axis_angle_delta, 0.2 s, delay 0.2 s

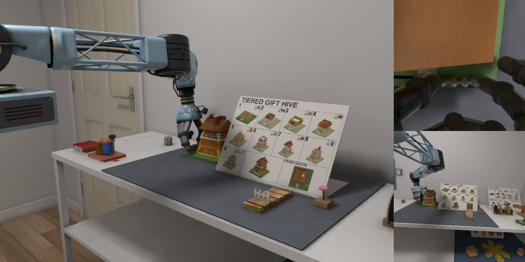R 881 90 48, -4 -19 -98, -100 5 3, 48, tips 0 -37 175, 30 56 178, 0 34 178, -30 -25 119. Camera -246 -942 443, 73 65 -22, 66 -75 -2

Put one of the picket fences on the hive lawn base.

position: 0.0 0.1 0.0; rotation: 1.00 -0.03 -0.02 0.3; gripper: 5.4; thumb: 0.0 -0.7 0.0; index: 0.0 0.0 0.0; middle: 0.0 1.1 0.0; ring: 0.0 0.0 0.1
